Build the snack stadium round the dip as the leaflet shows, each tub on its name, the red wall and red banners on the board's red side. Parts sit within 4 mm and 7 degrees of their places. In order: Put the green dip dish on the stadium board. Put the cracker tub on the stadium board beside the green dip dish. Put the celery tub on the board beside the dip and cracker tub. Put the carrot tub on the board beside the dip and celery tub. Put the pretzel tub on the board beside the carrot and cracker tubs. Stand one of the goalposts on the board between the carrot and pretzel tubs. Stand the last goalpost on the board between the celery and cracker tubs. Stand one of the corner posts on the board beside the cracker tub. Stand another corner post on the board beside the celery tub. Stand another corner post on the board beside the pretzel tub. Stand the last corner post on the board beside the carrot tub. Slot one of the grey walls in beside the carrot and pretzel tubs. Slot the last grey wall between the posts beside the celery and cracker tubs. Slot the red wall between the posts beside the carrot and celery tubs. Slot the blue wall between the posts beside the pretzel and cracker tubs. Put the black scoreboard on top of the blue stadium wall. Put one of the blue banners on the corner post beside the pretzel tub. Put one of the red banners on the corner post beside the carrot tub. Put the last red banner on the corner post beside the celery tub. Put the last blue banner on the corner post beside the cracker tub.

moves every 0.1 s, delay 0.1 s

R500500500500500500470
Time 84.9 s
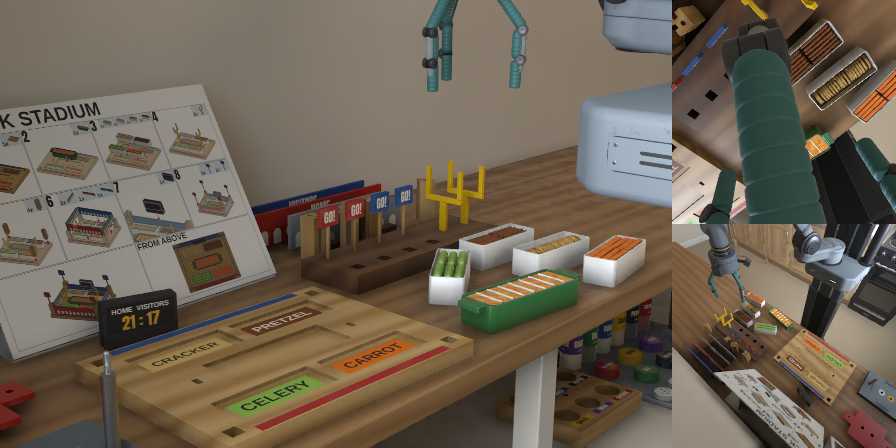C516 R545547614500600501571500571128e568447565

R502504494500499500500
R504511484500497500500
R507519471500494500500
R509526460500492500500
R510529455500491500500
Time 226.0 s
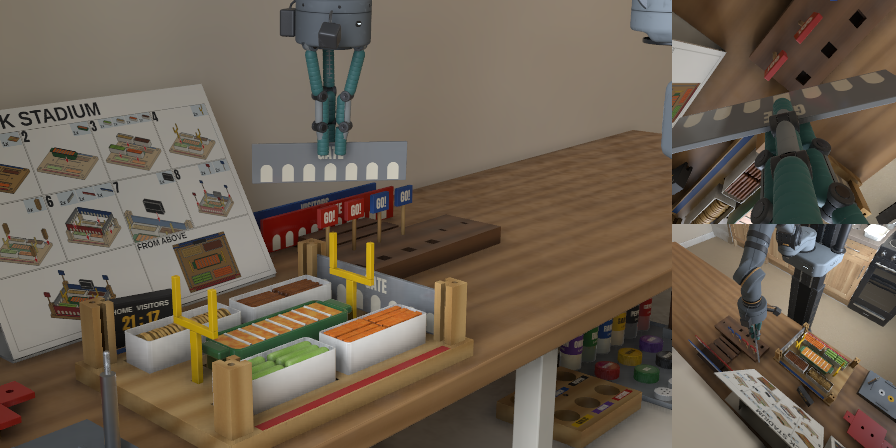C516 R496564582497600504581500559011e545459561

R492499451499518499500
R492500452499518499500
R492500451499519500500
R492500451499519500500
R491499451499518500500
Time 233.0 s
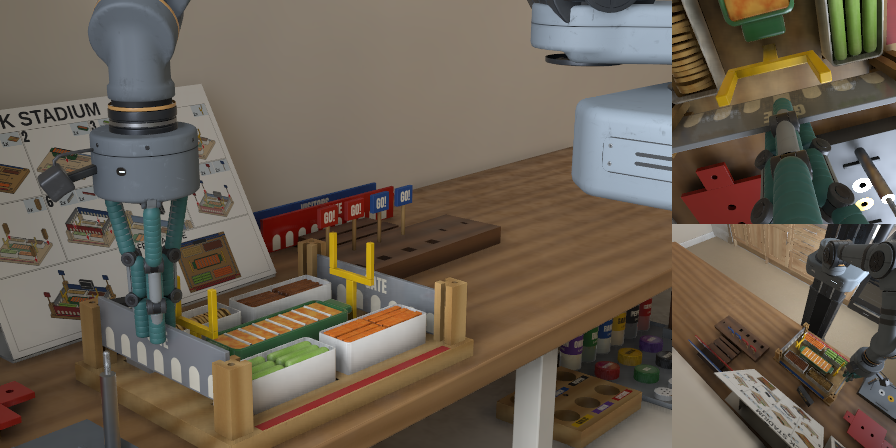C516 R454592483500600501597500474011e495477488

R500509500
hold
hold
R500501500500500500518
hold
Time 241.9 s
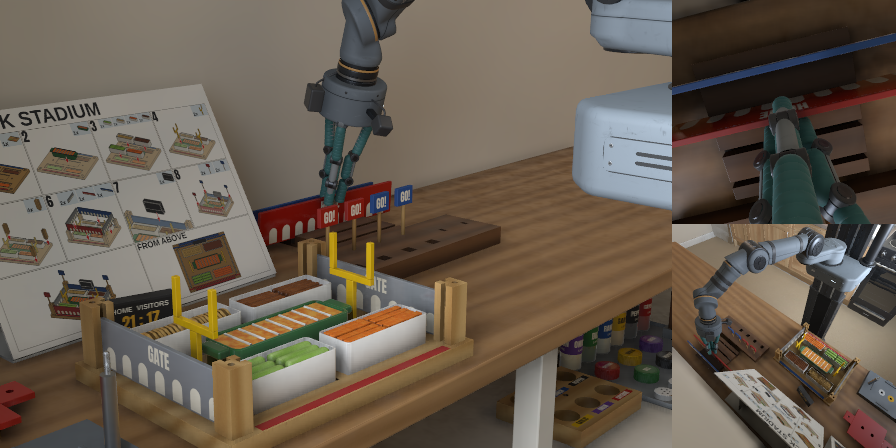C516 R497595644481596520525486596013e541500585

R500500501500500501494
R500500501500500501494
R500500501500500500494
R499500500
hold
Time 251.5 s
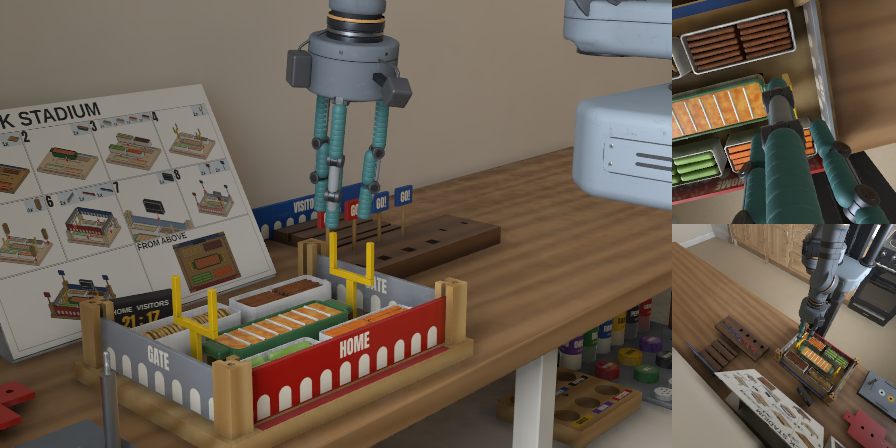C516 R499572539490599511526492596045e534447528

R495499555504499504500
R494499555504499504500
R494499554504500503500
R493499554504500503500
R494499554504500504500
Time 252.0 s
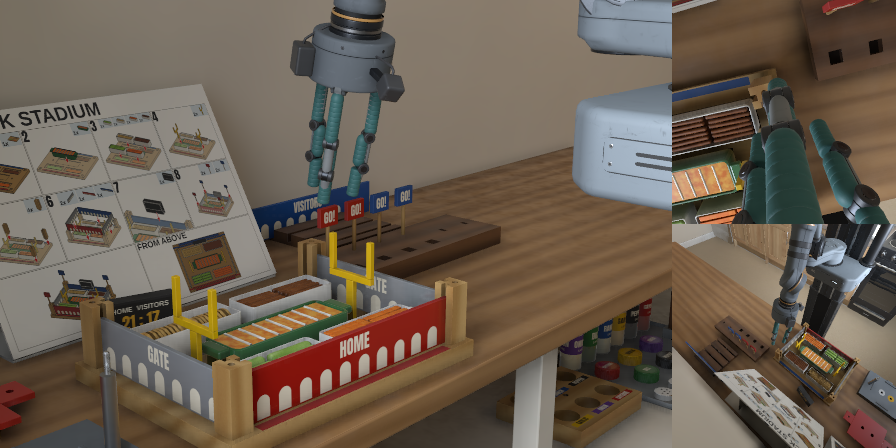C516 R496572565484597516525488596045e537450541

R494499554504500504500
R494499555503500504500
R494499554503500504500
R494499555504500504500
R495499554504500504500
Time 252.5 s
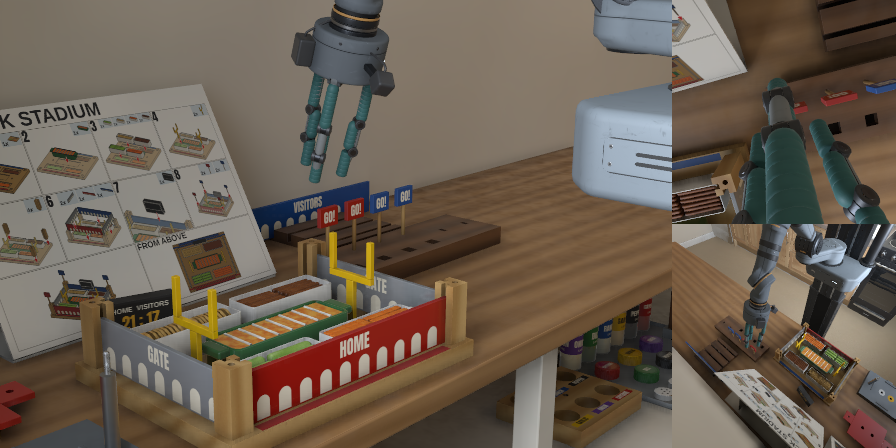C516 R493572598477595522526484595045e541458560

R495500553504500504500
R494500553504500504500
R494501554504500504500
R494505554504500504500
R494509552504499504500
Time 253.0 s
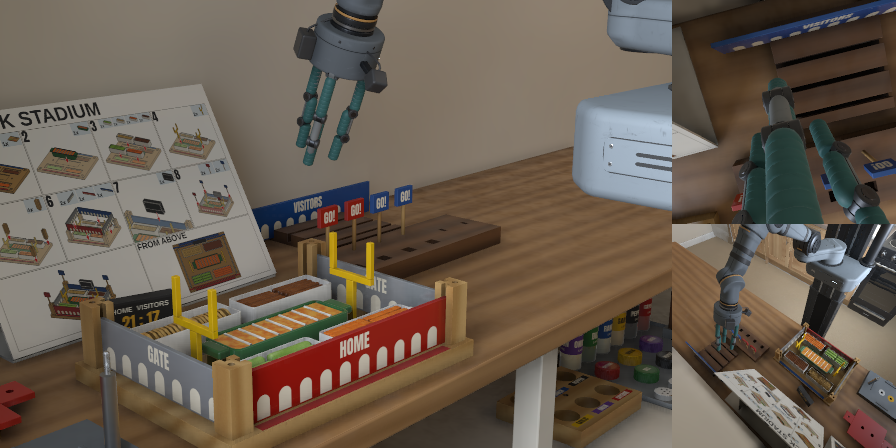C516 R490572628472592528527480594045e544471574

R494516550504500504500
R495522546504500504500
R495528534
R496531521502500502500
R496526509
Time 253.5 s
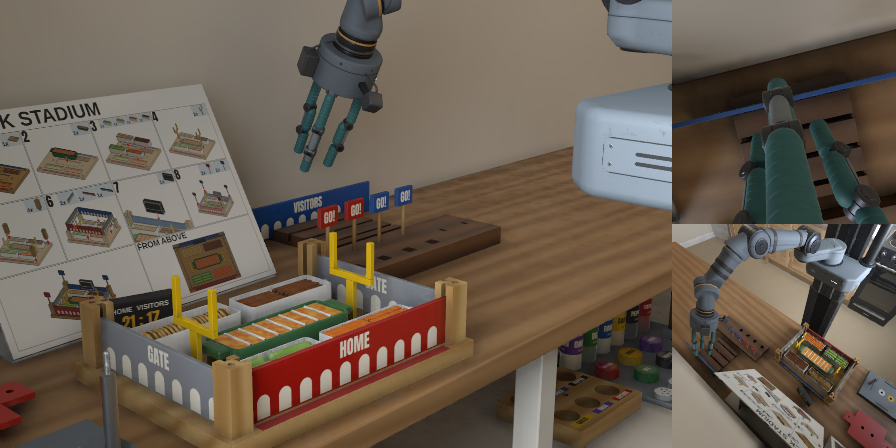C516 R489581650467589531528477593045e544490584

R498518503
R498509500
hold
hold
hold
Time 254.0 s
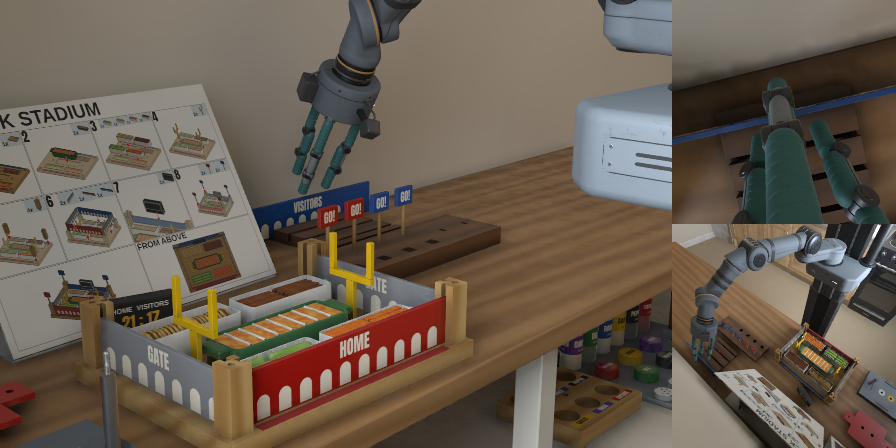C516 R488590653466588533528476593045e544499585

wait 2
R503503496501500500500
R505506494
R504506496
R502506499
R499505500
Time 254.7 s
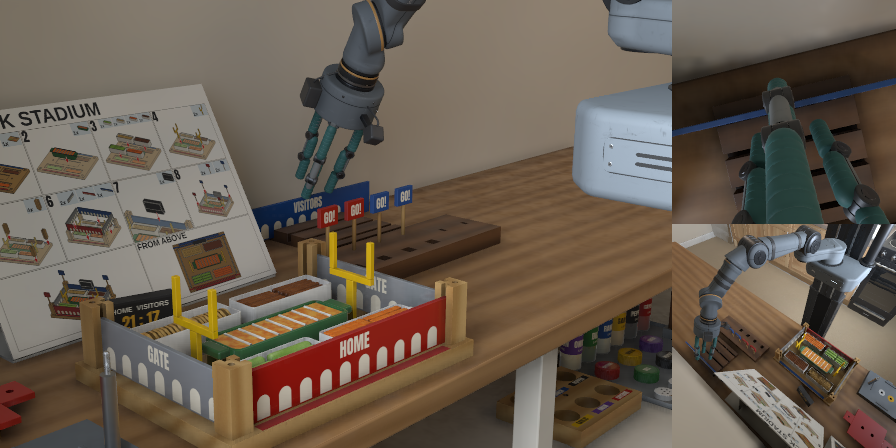C516 R489591651466588534528475593045e544497585

hold
hold
hold
R498505502
R496511504
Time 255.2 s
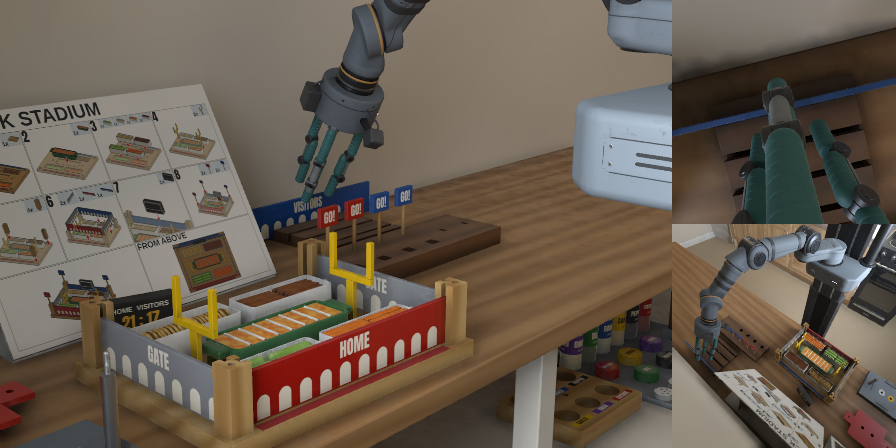C516 R489593651466588533528476593045e544500585

R495512504
R496509504
R498505501
hold
hold
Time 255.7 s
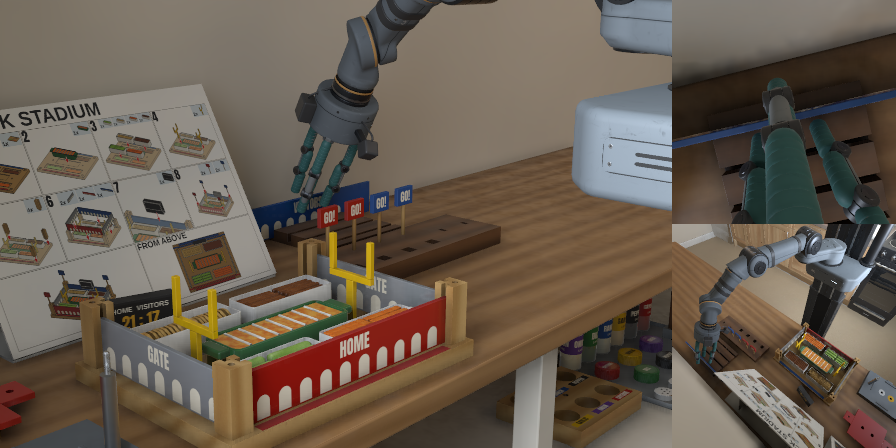C516 R487597653466588533528476593045e543506585

hold
hold
R500500500500500500470
hold
hold
hold
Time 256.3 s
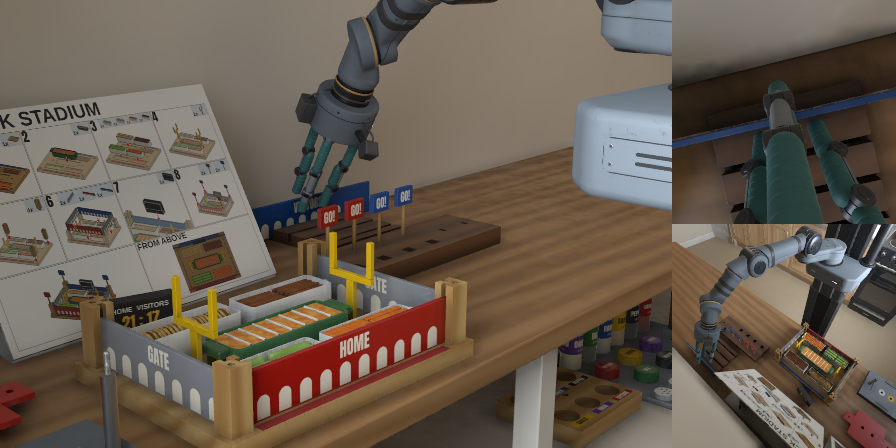C516 R487597653466588533528476593033e543506585

hold
hold
hold
hold
hold
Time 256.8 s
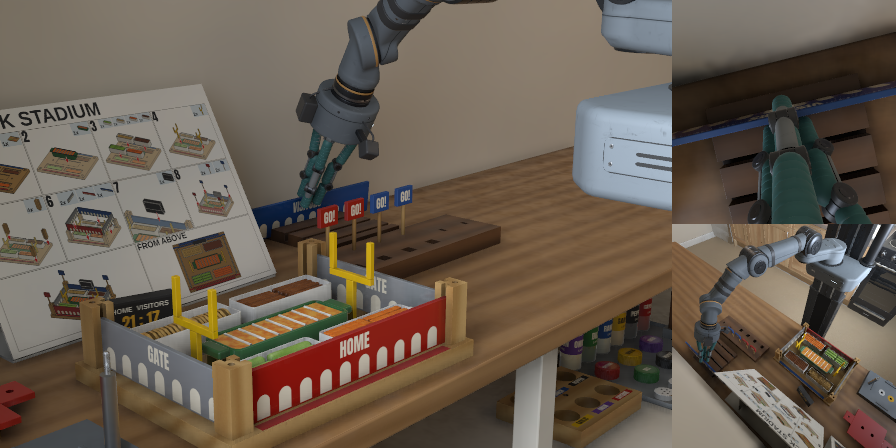C516 R487597653466588533528476593016e543506585

hold
R499499501
R498497502
R497495503
R498494502
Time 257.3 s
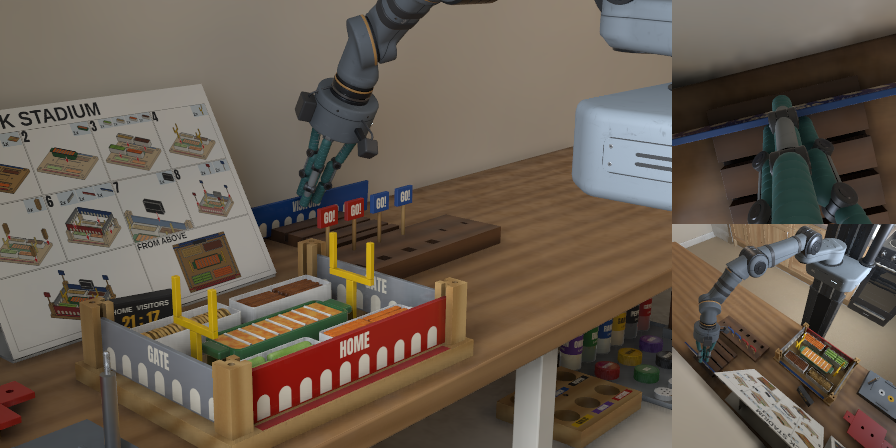C516 R487596653466588533528476593016e542506585

R498495502
R499495502
R499497501
hold
hold
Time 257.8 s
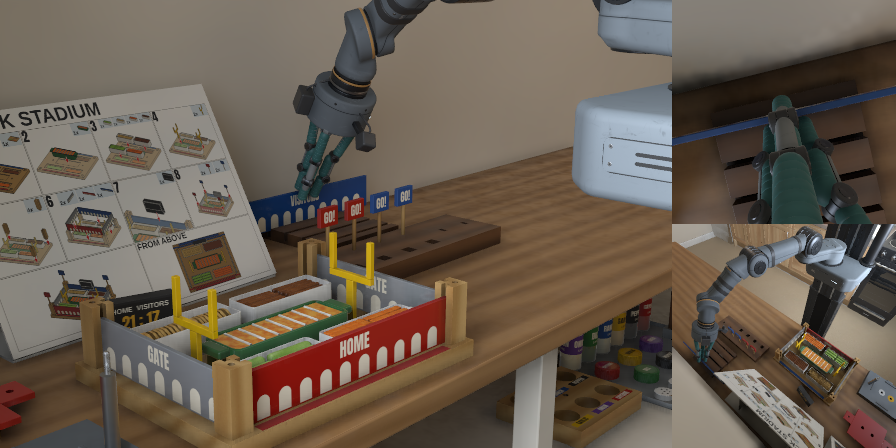C516 R486594654466588533528476593016e542505585

R500500500500500500492
R500500500500500500492
R500500500500500500492
hold
R499500501500500501493
R499500501500500501494
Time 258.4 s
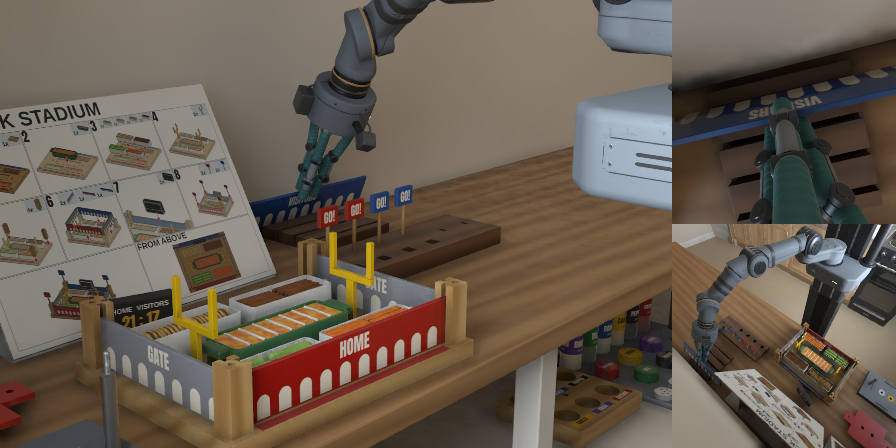C516 R486594654466588533528476593012e542506585

R500500500500500500494
R500500500500500500494
R500500500
hold
hold
R504491497
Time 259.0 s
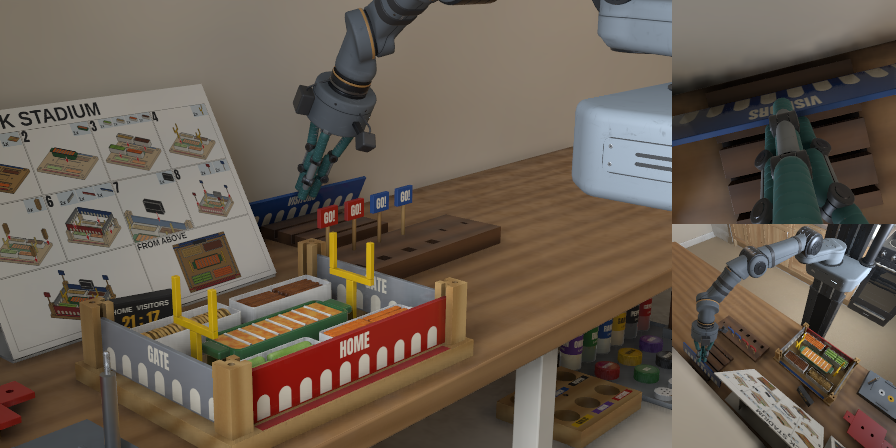C516 R486595654466588533528476593011e542506585

R506481494
R506470494
R504463495
R502455497
R501449497
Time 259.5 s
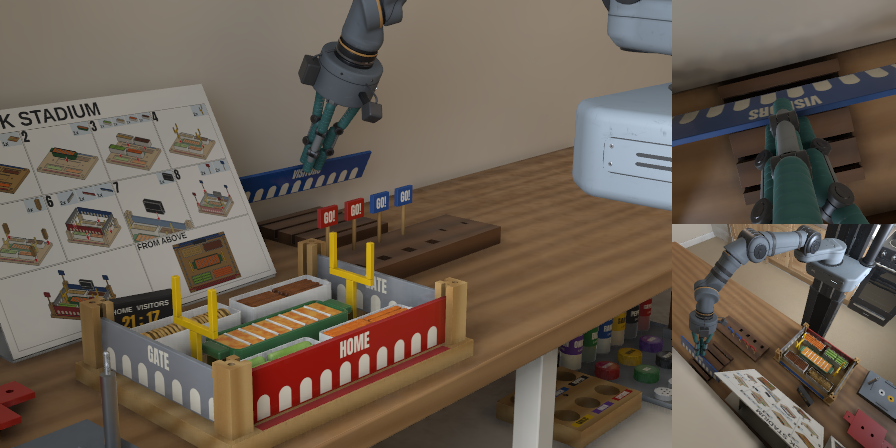C516 R488580652466588533528476593011e545492584

R501445495
R501444494
R501445493499500499500
R500447492
R499451489499500499500
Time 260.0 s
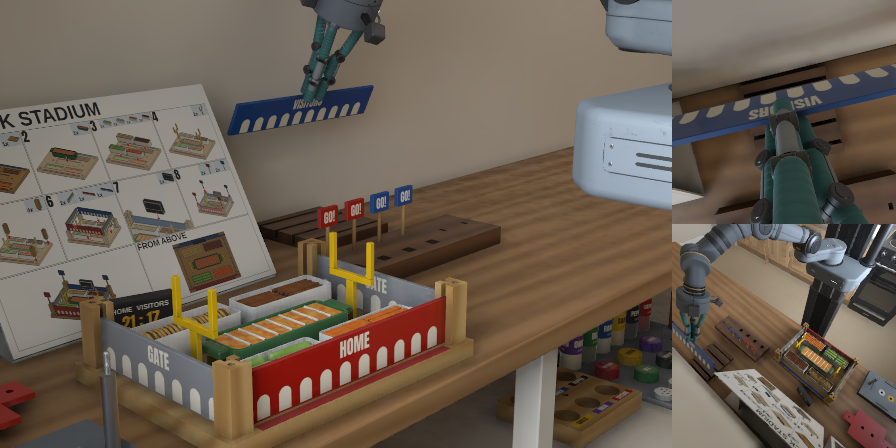C516 R489551649466588533528476593011e548474579

R498458485499500499500
R496474479498500498500
R493488472497500497500
R489497460497500496500
R488500450496501495500
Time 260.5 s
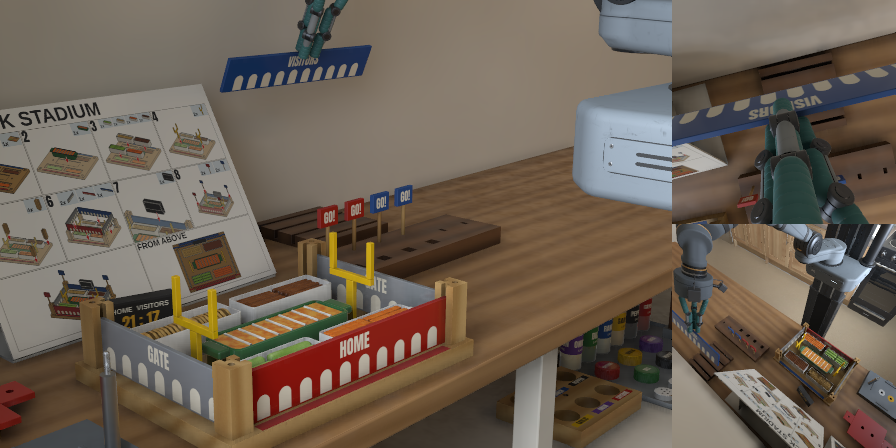C516 R487535637469590530527478594011e548463571

R488500445495501495500
R488500445495500495500
R488501445495500495500
R488501446495500495500
R487500445495500495500
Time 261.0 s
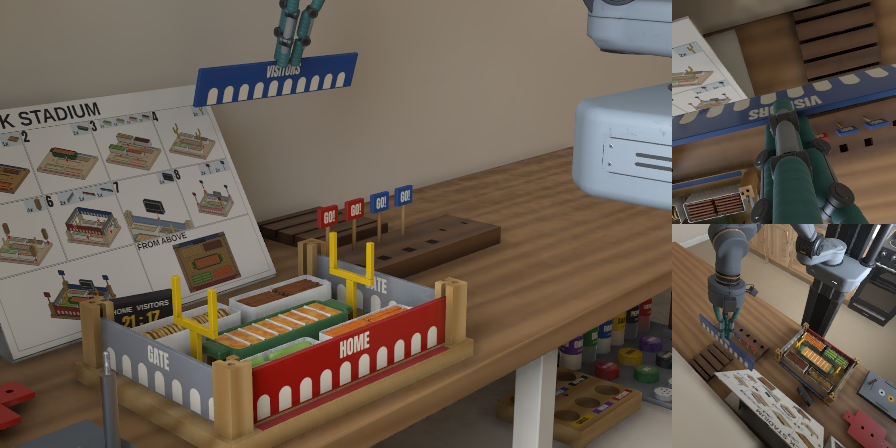C516 R480536605478595522526484595011e541452553

R487500445495500495500
R487500446495500495500
R488501446495501495500
R487500446495501496500
R488500446495500496500
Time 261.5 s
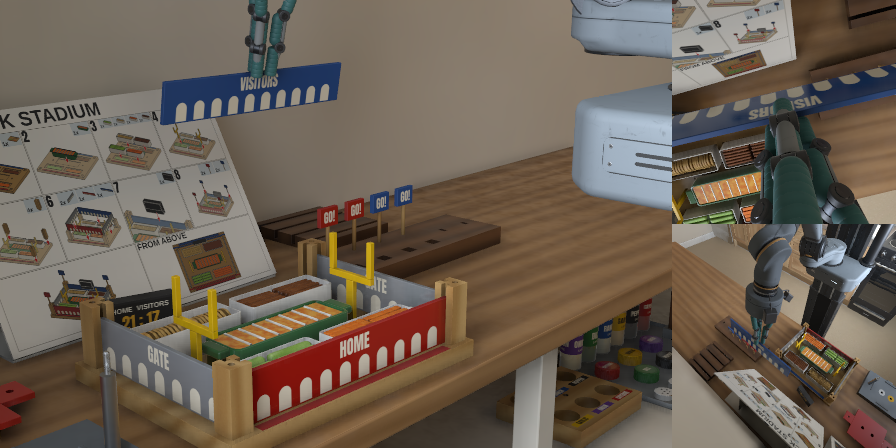C516 R473536575486598514527490596011e534449540

R488500446495500495500e486502481
R488500446495500495500
R488501448495500495500
R488501450496500496500
R490502458497500497500
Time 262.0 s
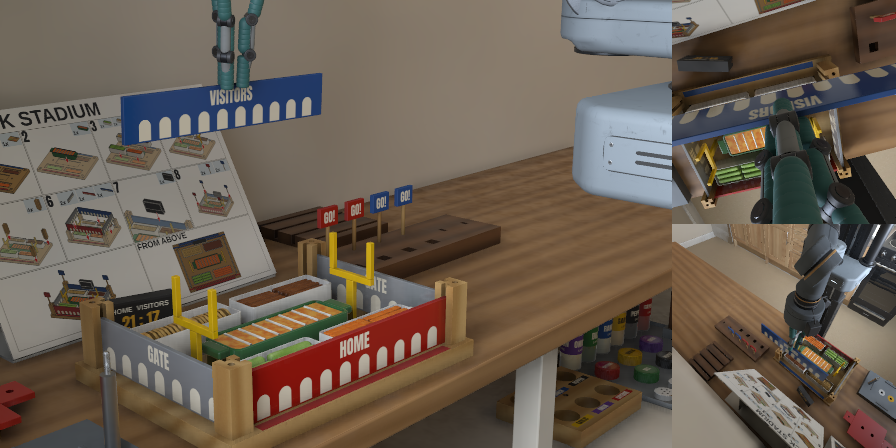C516 R466536546495600506526496596011e526451528

R493508466497500497500
R495524476497500498500
R495540484498500499500
R497550489
R499553494
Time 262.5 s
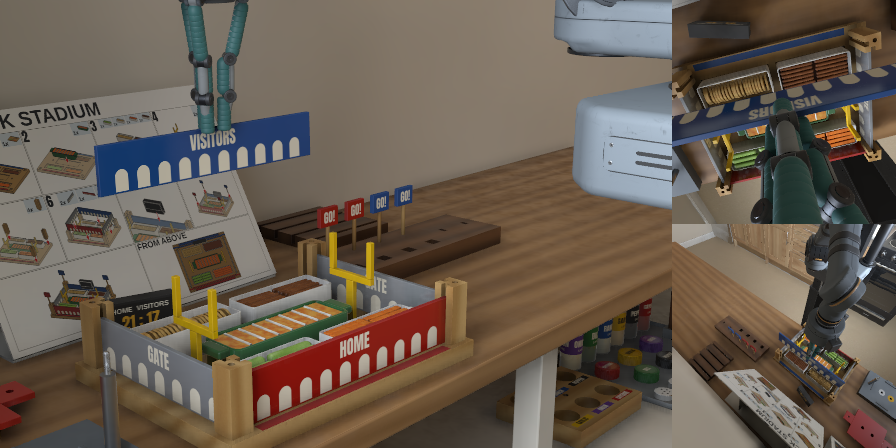C516 R463549533499600502526498597011e519455524

R500548497499500501500
R500541499
R500530500
R500520501
R501509501
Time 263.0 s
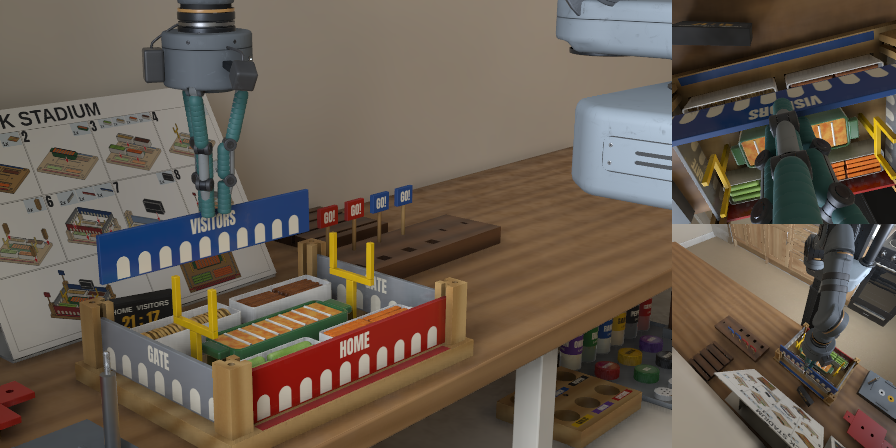C516 R463572532499600501526499597011e512465525

hold
hold
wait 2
R500501500
R500503500501500501500
R500505500
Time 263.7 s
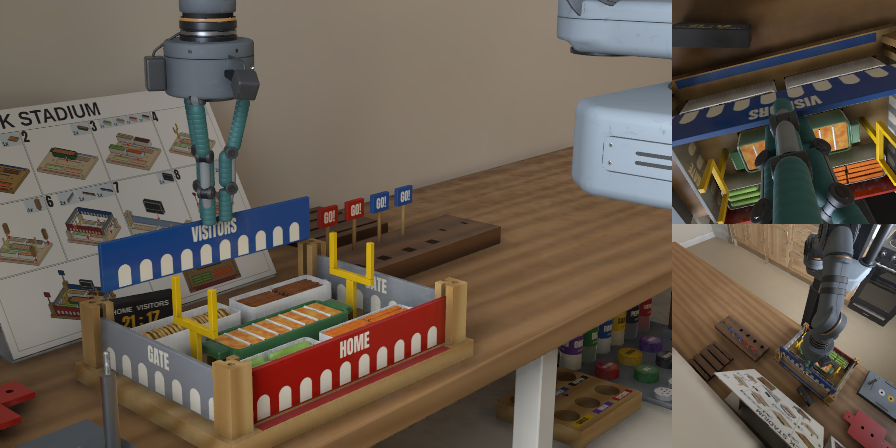C516 R463573532499600501526499597011e512465525

R501505500
R501506500
R500506500
R500505500
R500505500
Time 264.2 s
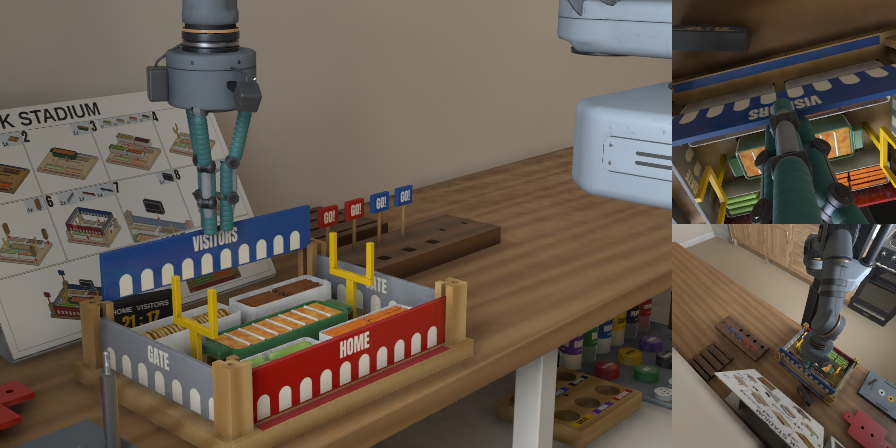C516 R463576532498600502526499597011e511467525

R500504500
hold
hold
hold
R500510500
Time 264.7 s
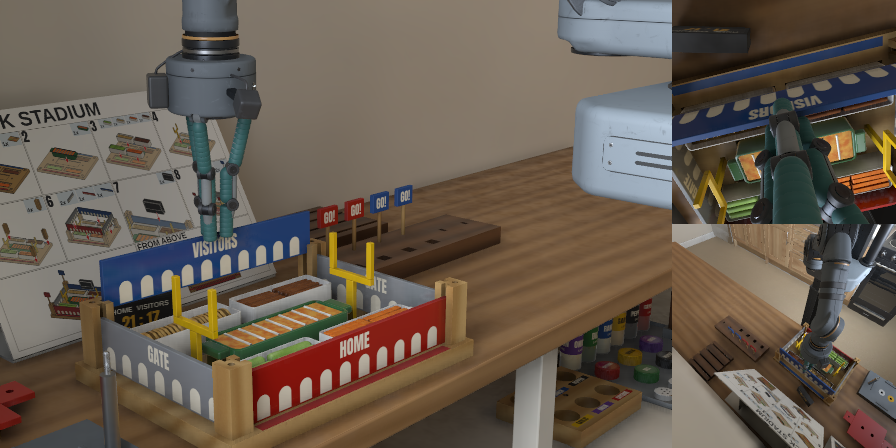C516 R463577532498600502526499597011e510467525

R500520500
R500525500
R500525500
R500522500
R500517500
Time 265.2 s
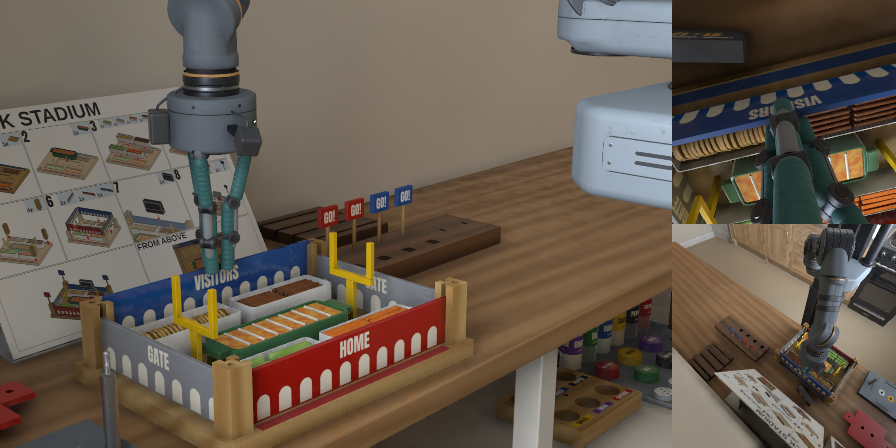C516 R463589532498600502526499597011e507473525

R500509500
hold
hold
R500500500501500500518
hold
R500500500500500500500
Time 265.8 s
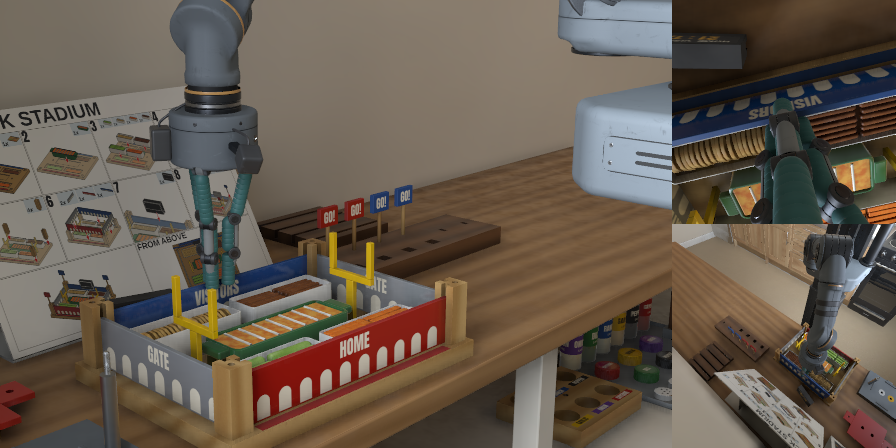C516 R463592532498600502526498597012e505476525

hold
hold
hold
hold
hold
R499492500
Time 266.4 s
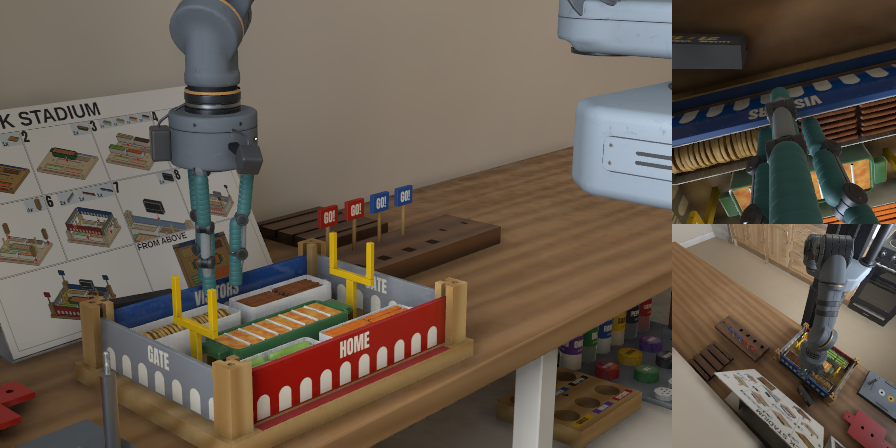C516 R463592532498600502526498597029e505476525

R496486499500501500519
R484485499499505499500
R471489499499509499500
R461496499499512499500
R458503498499513499500
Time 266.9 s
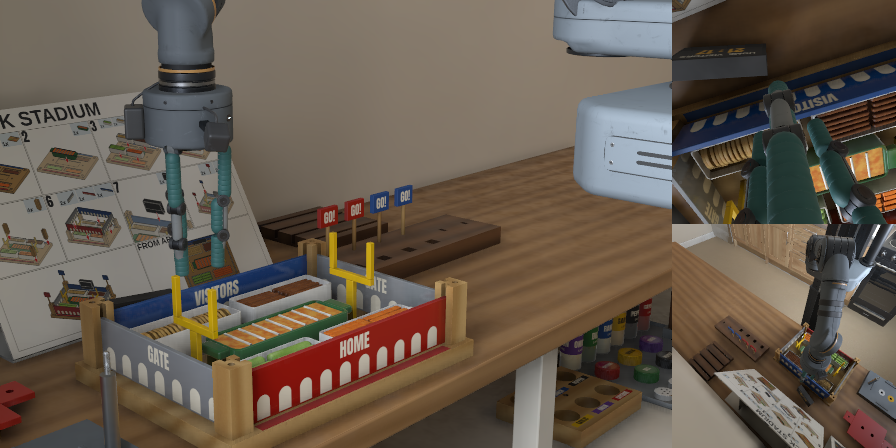C516 R454586532499600501535499594045e503477524

R465509498500511499500
R473513499500508500500
R485514500500505501500
R494513501
R498507501
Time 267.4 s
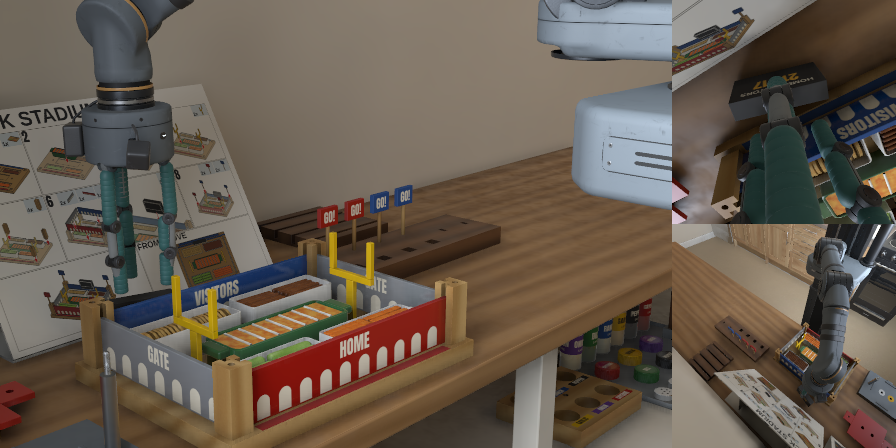C516 R440592531501600500550499587048e493495521

hold
hold
R499509500
R499517500501500501500
R500519500
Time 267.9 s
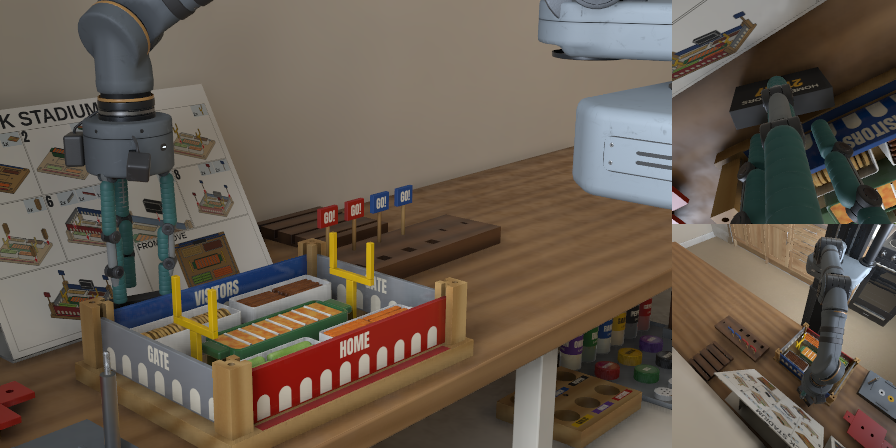C516 R440595531500600500550500587048e493498521

R500515500
R500508500
R499502500
hold
hold
R500500500500500500477
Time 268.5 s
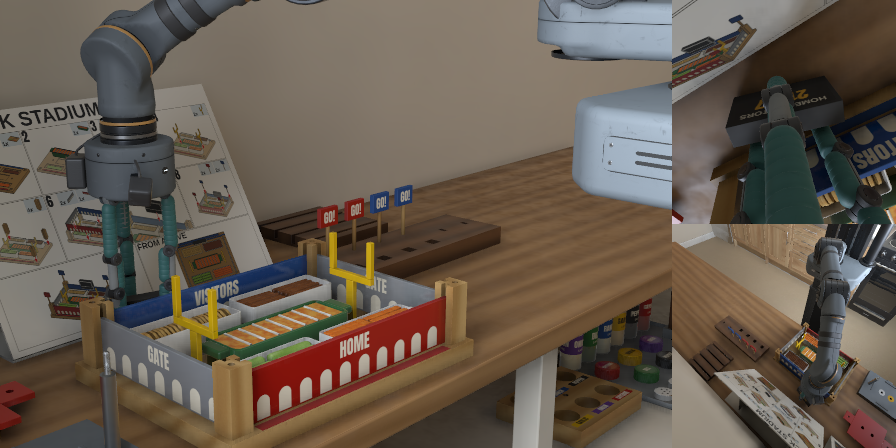C516 R440601531499600501549499587048e493502520

hold
hold
hold
hold
hold
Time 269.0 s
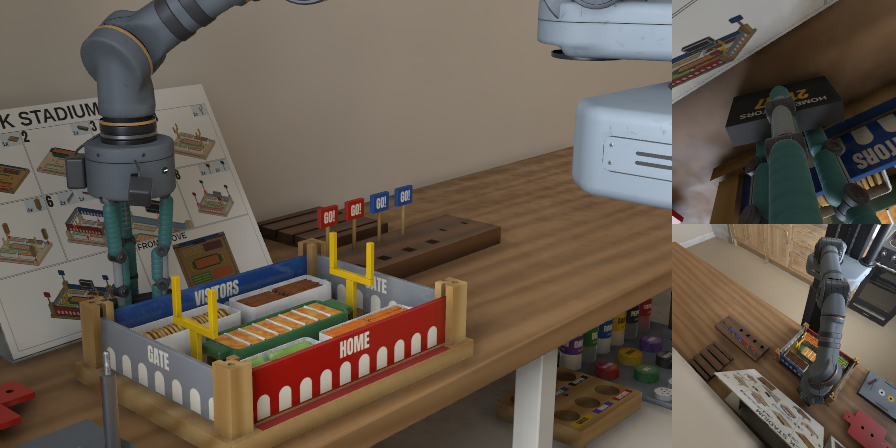C516 R440601531499600501549499587031e493502520

hold
hold
R501489500
R502475500500499500500
R508462500500497500500
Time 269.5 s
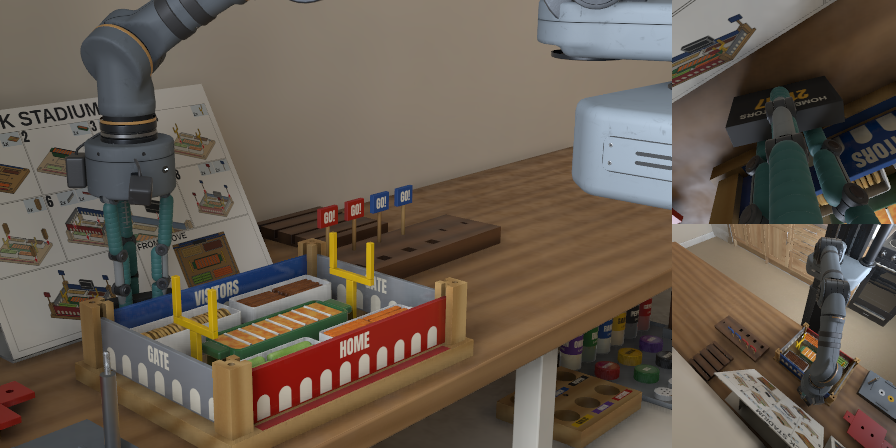C516 R440599531499600501550499587030e493500521

R517456501500495499500
R530461501499492499500
R541472501499488499500
R543483501500488499500
R537491500500490498500
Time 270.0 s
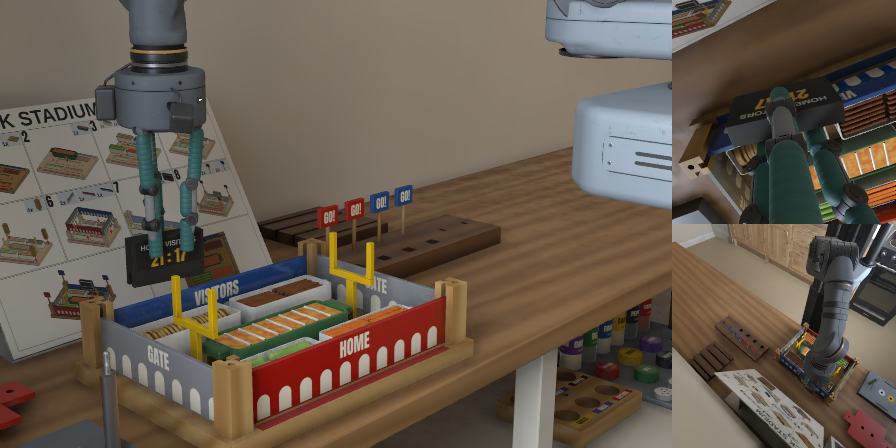C516 R451580531498600501538500593030e503476523

R524501500499493498500
R512507500499496499500
R505506500500498499500
hold
hold
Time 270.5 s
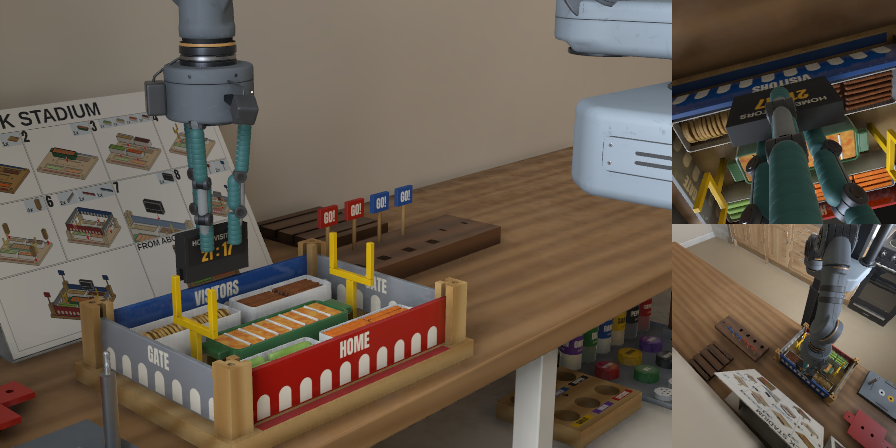C516 R463580532500600501527499596030e509469525

hold
hold
hold
R500502500
R500504500
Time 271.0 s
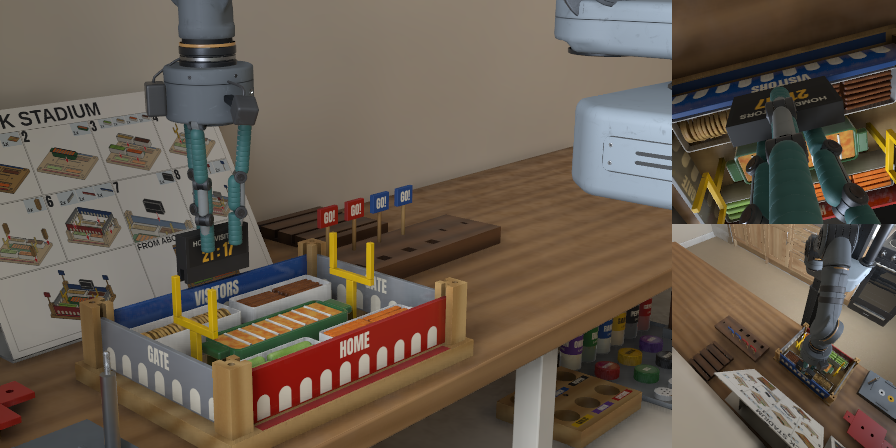C516 R463580532500600501527499596030e508469525

R499505500
R499505500
R500505500
R501505500
R501504500e501505502
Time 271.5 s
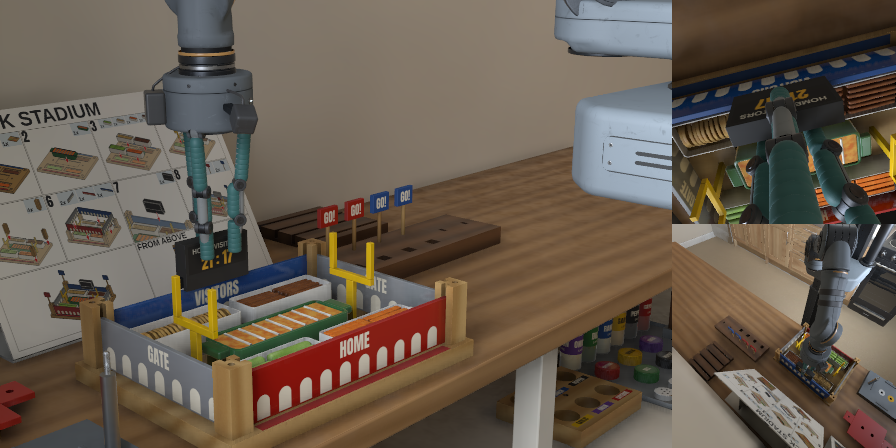C516 R463582532500600501526499596030e508470525

R500504500
R500504500
R500505500
R500505500
R500504500
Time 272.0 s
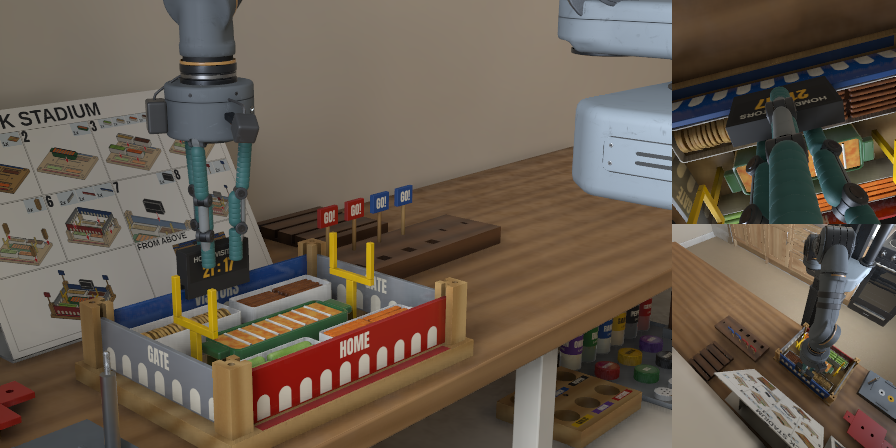C516 R463585532500600501527499596030e507472525

R500503500
hold
hold
hold
hold
R500501499500500500518
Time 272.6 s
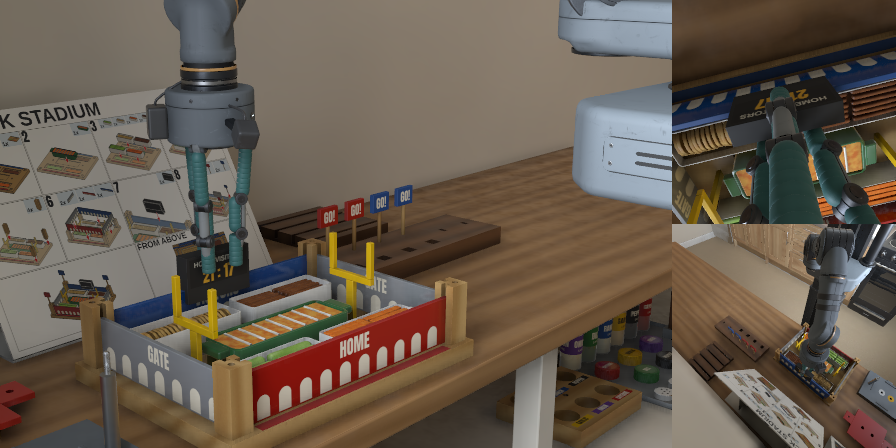C516 R463586532500600501527499596030e507473525

hold
hold
hold
hold
R500499501
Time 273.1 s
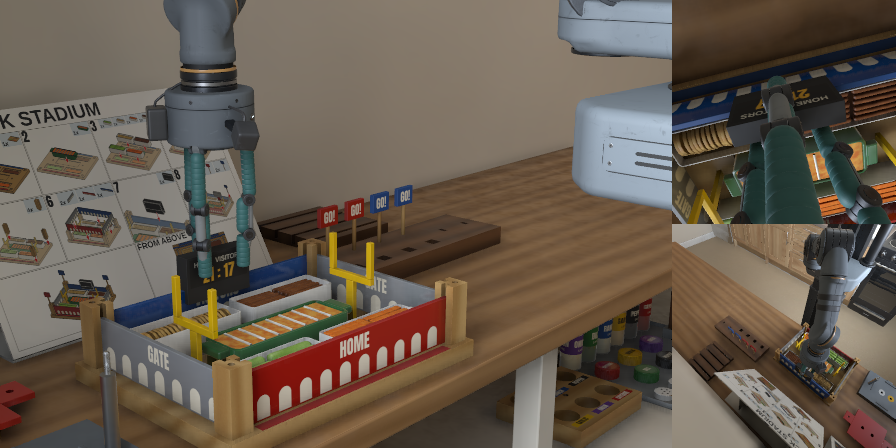C516 R463586531500600501527499596048e507473525

hold
hold
hold
R500489500
R501478501500500500482
R506474508
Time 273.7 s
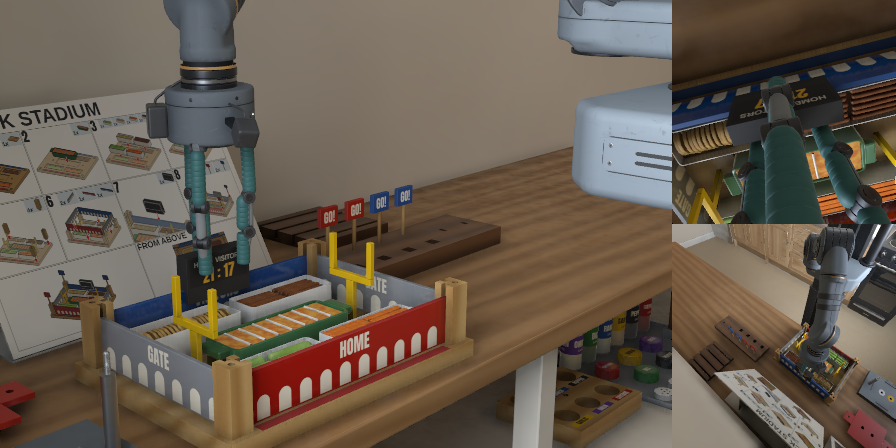C516 R463583532499600501527499596048e509470525

R512476519
R520484532500499500500
R527492541
R529497545
R529499546
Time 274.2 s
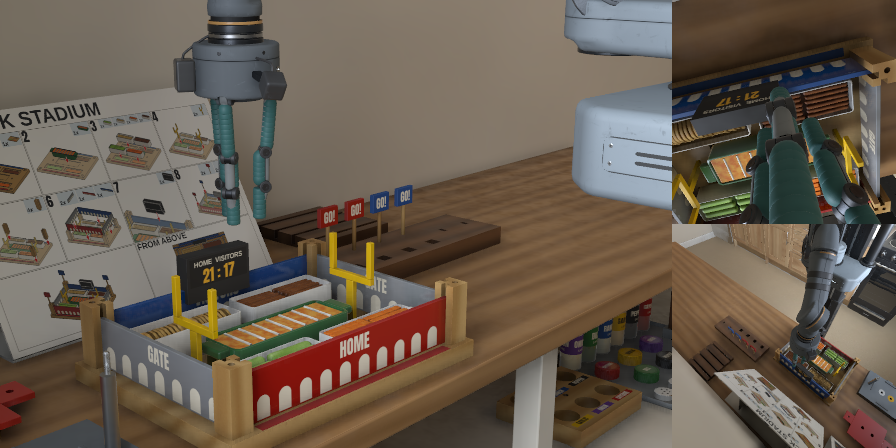C516 R473574547499600501526499597030e519463536

R528500545500499499500
R529500544
R529500545
R529500546
R529500545
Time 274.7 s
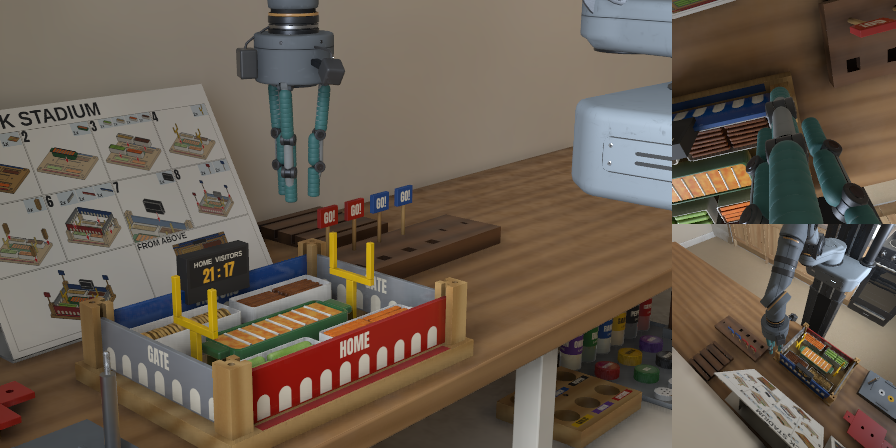C516 R487574569500600501525499597030e528462549

R529500545501499500500
R529500545
R529501545
R529502545
R527503544
